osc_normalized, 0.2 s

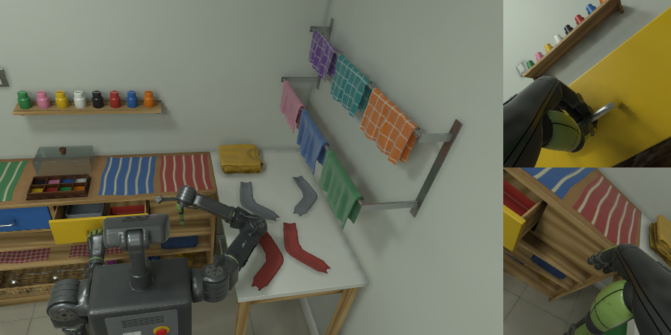R 486 -139 236, 0 0 -100, 100 0 0, 96, tips 15 -12 123, 21 106 124, 4 106 125, -13 107 122, -28 104 102. L 566 205 59, 90 -1 -43, -43 1 -90, 0, tips 16 -45 122, 21 -52 124, 5 -50 123, -12 -53 120, -28 -58 110. Base. Camera -673 -94 1383, 77 -22 -60, -20 -97 10

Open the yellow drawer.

[0.000, 0.000, 0.000, 0.000, 0.000, 0.000, -1.00, 0.000, 0.000, 0.000, 0.000, 0.000, 0.000, 0.000, 0.000, 0.000, 0.000, 0.000, 0.000, 0.000, 0.000, 0.000, -0.124, 0.001, 0.001, 0.000, 0.000, 0.000, 1.00, 0.000, 0.000, 0.000, 0.000, 0.000, 0.000, 0.000, 0.000, 0.000, 0.000, 0.000, 0.000, 0.000, 0.000, 0.000, 0.000, 0.000, 0.000]
